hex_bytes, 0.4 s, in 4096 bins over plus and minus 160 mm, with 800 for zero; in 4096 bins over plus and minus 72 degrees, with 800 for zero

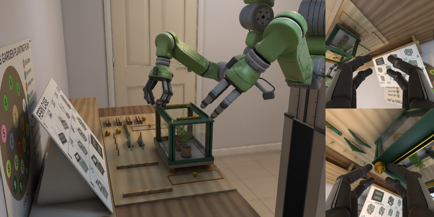R -30 330 1265, -18 94 -29, 86 0 -52, 32, tips 18 -24 146, 18 24 147, -18 21 146, -18 -21 146. L 132 226 815, -58 77 28, -44 0 -90, 34, tips 18 25 146, 18 -25 147, -18 -25 147, -18 25 147. Base. Camera 550, 0 27 96, 100 1 0

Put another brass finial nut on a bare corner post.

7D97FC7A4800800800BF280080280C800800800800810807800800800800800800800800800B9D800800800800800800800800800800800800800800800
